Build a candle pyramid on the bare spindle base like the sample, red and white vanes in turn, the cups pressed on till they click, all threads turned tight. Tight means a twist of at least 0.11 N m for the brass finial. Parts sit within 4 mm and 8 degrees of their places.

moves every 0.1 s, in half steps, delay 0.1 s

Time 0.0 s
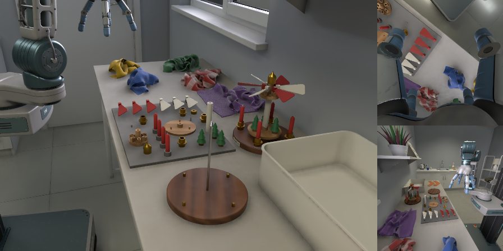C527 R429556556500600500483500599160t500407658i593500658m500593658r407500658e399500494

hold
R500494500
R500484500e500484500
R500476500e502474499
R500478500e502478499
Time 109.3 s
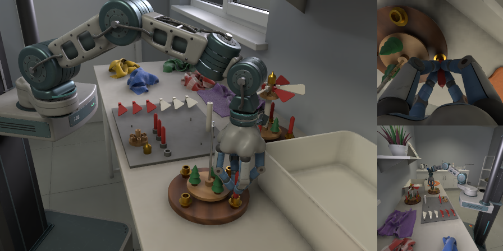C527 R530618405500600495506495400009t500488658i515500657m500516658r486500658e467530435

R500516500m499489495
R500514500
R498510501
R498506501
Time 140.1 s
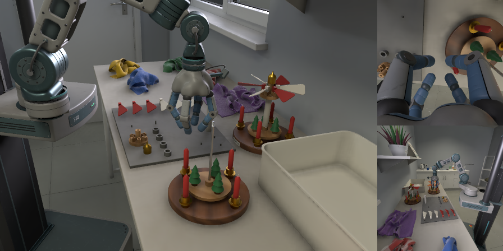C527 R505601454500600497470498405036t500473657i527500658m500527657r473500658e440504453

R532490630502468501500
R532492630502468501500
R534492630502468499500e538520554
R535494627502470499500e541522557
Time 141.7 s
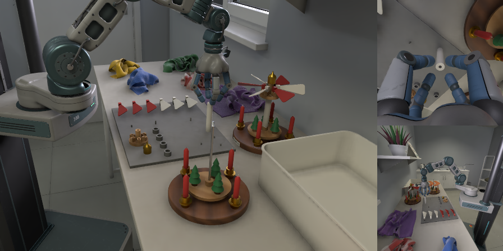C527 R522607510500600500517500401036t500473657i527500658m500527657r473500658e461513482

R500548500
R498526501
hold
hold
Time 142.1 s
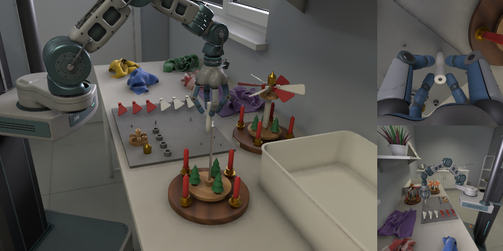C527 R522616510500600500517500401036t500473657i527500658m500527657r473500658e464516483

hold
Rt500505500i495500500m500495500r505500500
R500502500
Rt500505500i495500500m500495500r505500500
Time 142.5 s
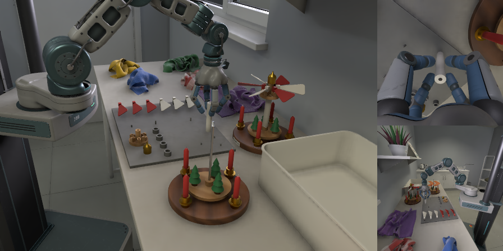C527 R522616510500600500517500401031t500475657i525500658m500525657r475500658e464516483

Rt500505500i494500500m500495500r505500500
Rt500505500i494500500m500495500r505500500
Rt500505500i494500500m500495500r505500500
Rt500505500i494500500m500495500r505500500
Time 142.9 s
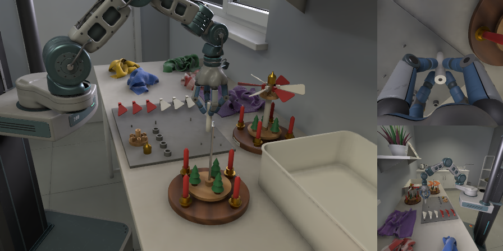C527 R522616510500600500517500401018t500482658i518500658m500519658r481500658e464516483

Rt500501500i499500500m500499500r501500500
Rt500503498i494500497m500495497r506500497
Rt500506496i490500494m500490494r510500494
R500498500t500508496i487500493m500487493r513500493
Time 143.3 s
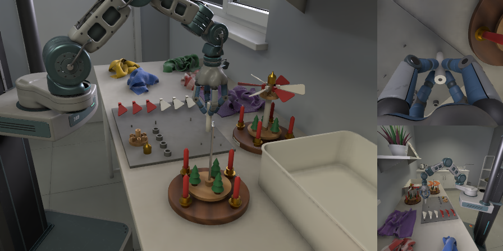C527 R522616510500600500517500401015t500483657i517500658m500518657r482500657e464516483

R499480498m500488494
R500458492
R495438466
R491426436
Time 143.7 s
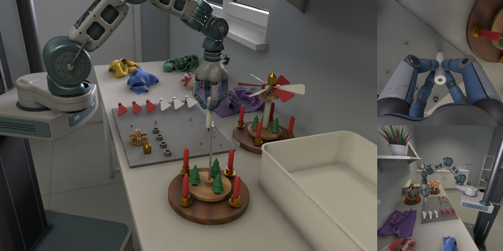C527 R522608507500600500517500401015t500484657i516500657m500517657r483500657e461513481

R486422406500498500500
R485424392e455476436
R489426387
R493428384
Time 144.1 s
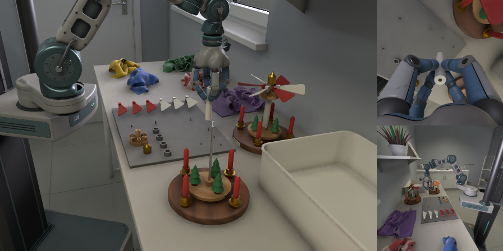C527 R519591485501600500518500402015t500484657i516500657m500517657r483500657e451507467

R495430383
R495430383
R495430383
R495430383499498502500
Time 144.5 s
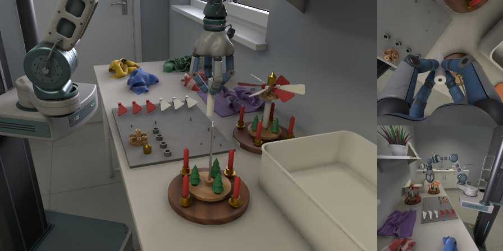C527 R518577462501600500518500402015t500484657i516500657m500517657r483500657e446504459

R495432383
R495434383e503512458
R495436385e511522451
R494446390500500500500e519524455
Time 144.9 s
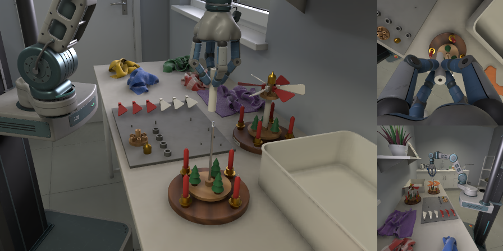C527 R516561434500600500519500402015t500484657i516500657m500517657r483500657e446506447

R498476418e516520467
R499504444e509514473
R500510471
hold
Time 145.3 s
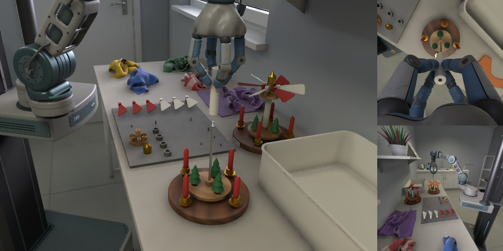C527 R515558420500600500519500402015t500484657i516500657m500517657r483500657e448509442

hold
hold
R501512502
R499522502
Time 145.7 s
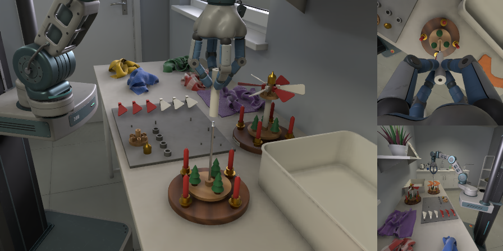C527 R516559420500600500519500402015t500484657i516500657m500517657r483500657e448509442

R499522502
R500516500499500498500e496506499
R498512501498500494500
R492510502498500492500
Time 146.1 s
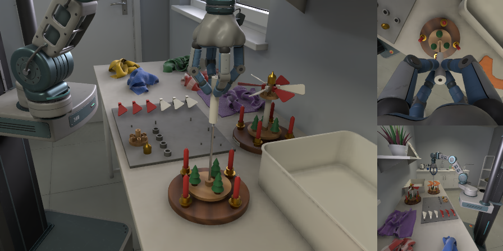C527 R515564421502600500519499402015t500484657i516500657m500517657r483500657e446509442

R490506503498500492500
R492506502498500492500
R496508501
R498508501
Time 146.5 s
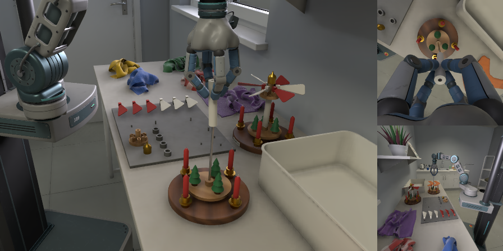C527 R514565421507600498519497402015t500484657i516500657m500517657r483500657e441507442

R504512499503500503500
R506512498504500505500
R504508499501500504500
R502502501501500502500
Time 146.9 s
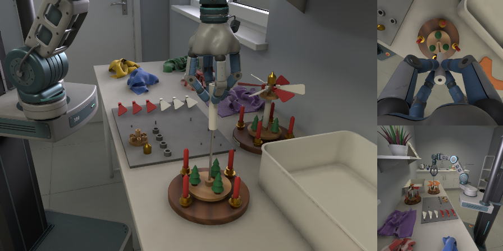C527 R515567421504600499519499402015t500484657i516500657m500517657r483500657e442508441

Re515544500
Re512542499
hold
R498500501
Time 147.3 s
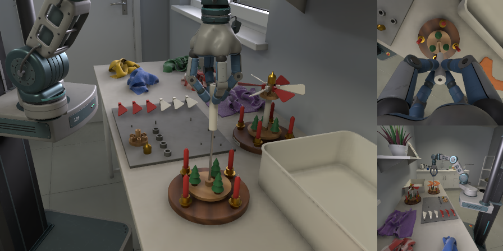C527 R515567421504600499519499402015t500484657i516500657m500517657r483500657e443509440

R500504500
R502524499501500504500
R506548498502500506500
R506568498
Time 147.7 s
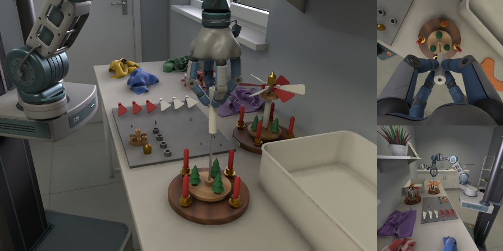C527 R515571421502600500519500402015t500484657i516500657m500517657r483500657e444509440

R502578499501500502500
R498582501
R500582500
R500580500
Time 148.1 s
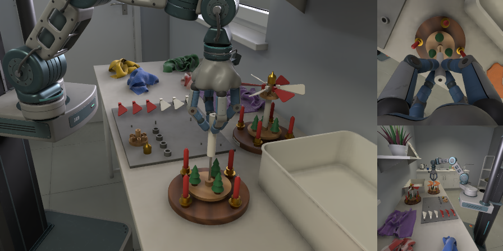C527 R516590420500600500519500402014t500484657i516500657m500517657r483500657e447513439

R500574500e508522492
R500562500
R500544500
R501522502
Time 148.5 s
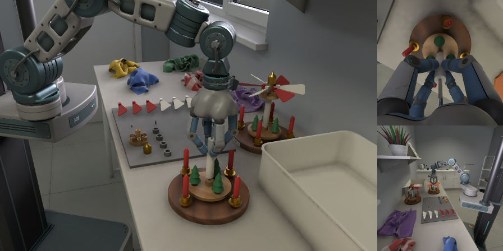C527 R515603420500600500519500402014t500484657i516500657m500517657r483500657e448516438

hold
hold
hold
Rt500503499i494500497m500495498r506500498
